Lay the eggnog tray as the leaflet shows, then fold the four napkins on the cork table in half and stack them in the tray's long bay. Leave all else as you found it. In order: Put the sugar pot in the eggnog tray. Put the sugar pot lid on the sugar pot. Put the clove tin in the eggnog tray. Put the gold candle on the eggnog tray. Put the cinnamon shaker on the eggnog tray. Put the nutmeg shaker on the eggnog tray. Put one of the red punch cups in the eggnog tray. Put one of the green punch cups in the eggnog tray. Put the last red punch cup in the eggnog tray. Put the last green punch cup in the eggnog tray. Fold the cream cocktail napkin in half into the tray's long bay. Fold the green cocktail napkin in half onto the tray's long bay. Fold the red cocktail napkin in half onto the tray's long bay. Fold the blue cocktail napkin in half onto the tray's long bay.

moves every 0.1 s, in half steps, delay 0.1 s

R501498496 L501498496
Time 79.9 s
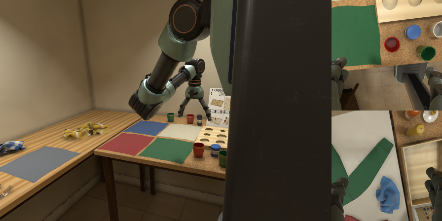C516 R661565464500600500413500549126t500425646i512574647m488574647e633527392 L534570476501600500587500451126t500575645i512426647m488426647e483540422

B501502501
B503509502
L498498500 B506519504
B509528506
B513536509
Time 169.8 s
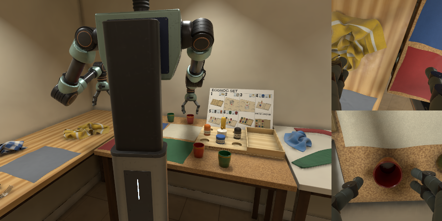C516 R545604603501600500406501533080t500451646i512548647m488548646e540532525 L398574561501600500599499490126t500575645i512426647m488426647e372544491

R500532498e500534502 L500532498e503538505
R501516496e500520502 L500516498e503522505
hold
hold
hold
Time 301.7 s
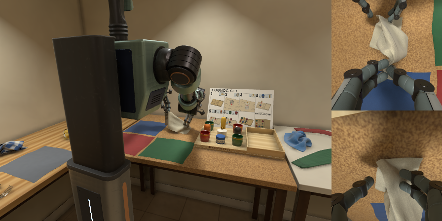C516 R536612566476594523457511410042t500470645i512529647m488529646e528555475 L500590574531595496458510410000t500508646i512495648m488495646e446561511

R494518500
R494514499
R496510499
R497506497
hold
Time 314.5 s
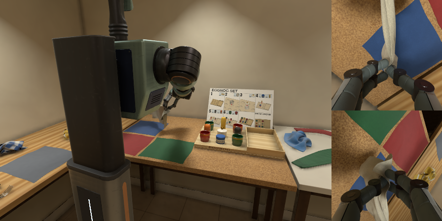C516 R500581556445582484428444460000t500493647i512505649m488505647e521538486 L481581594500600500411500455000t500508646i512495648m488495646e445543526

hold
L501496496
hold
hold
R499496496
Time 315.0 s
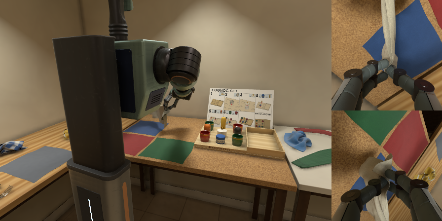C516 R501581555445582484428444460000t500493647i512505649m488505647e521539485 L481581594500600500411500455000t500508646i512495648m488495646e445543526

R499490496 L499492496
R499478496e503472505 L499480496e500480502
R499464496e503454503 L501464496e500462502
R499452496500500498500e503448503 L500450498e501450502
R500448494e503452503 L499446496e501452504
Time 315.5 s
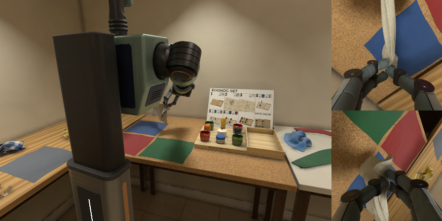C516 R501576556445582484428444460000t500493647i512505649m488505647e521535486 L481576594500600500411500455000t500508646i512495648m488495646e445539526

R500454494500500500500e503454503 L499454498e501456502
R499460496e505454503 L499460498e500458502
R501462496e505454503 L499462498e500458502
R501460496e505454503 L501462496e500458502
R500460494e503454503 L501460496e501458502
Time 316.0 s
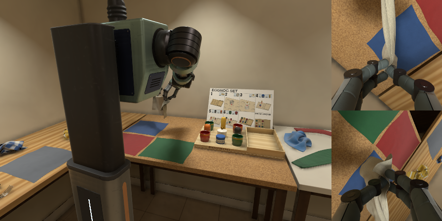C516 R501564556445582484428444460000t500493647i512505649m488505647e520524486 L481564594500600500411500455000t500508646i512495648m488495646e445528526

R500460494e503454503 L499460496e500458502
R499460496e503452503 L499458498e500456502
R499462496e503454503 L499462498e500458502
R499474496e506456501 L501474496e500462500
R501488494e506472501 L499488496e500478500
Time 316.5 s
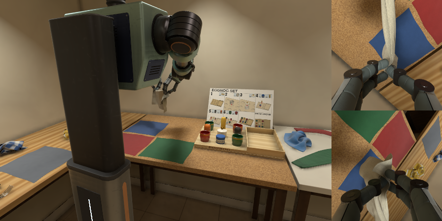C516 R500554556445582484428444460000t500493647i512505649m488505647e520514486 L481554594500600500411500455000t500508646i512495648m488495646e445518526

R501496494
hold
L500496498
hold
hold
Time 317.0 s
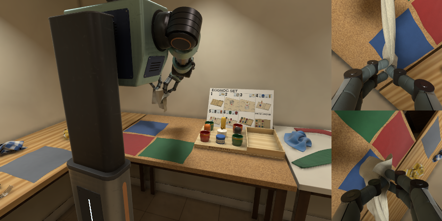C516 R501554556445582484428444460000t500493647i512505649m488505647e520511486 L481554594500600500411500455000t500508646i512495648m488495646e445516526

hold
hold
hold
hold
hold
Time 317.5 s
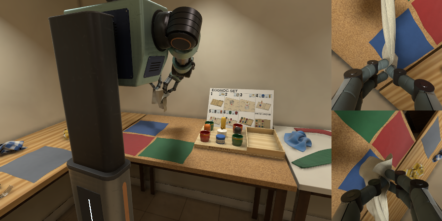C516 R501554556445582484428444460000t500493647i512505649m488505647e520511486 L481554594500600500411500455000t500508646i512495648m488495646e445516526

hold
hold
B501499495
B504498486
B507497474
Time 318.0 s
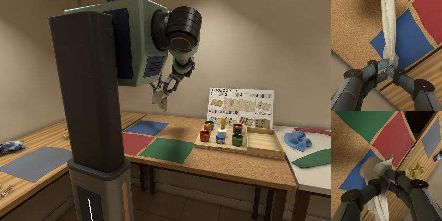C516 R502554555445582485427444461000t500493647i512505649m488505647e521511485 L483554594500600500410500456000t500508646i512495648m488495646e445516526

B510496463
B512494453
B515492444
L503496495502500500500 B516492438
B518491431
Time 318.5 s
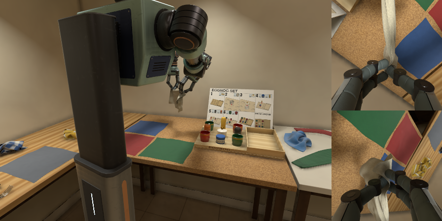C516 R530554550443582494422444473000t500493647i512505649m488505647e535511479 L517554591500600500404500471000t500508646i512495648m488495646e466516530

B518490427
B519489424
B520489421
B520490420
B520490422
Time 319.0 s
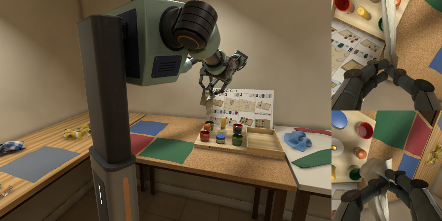C516 R573554530444582511417444497000t500493647i512505649m488505647e557511460 L573554572500600500400500500000t500508646i512495648m488495646e505516528

B518490429
B517491432
B515492438
B514493446
B511494457
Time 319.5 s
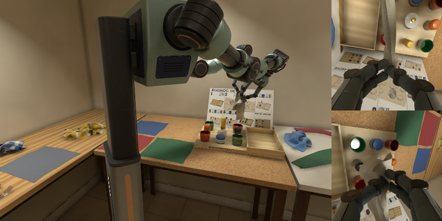C516 R605554501448582525419444518000t500493647i512505649m488505647e572511438 L616554543500600500403500525000t500508646i512495648m488495646e541516517

B509496466
B506498477
B503499488
hold
hold
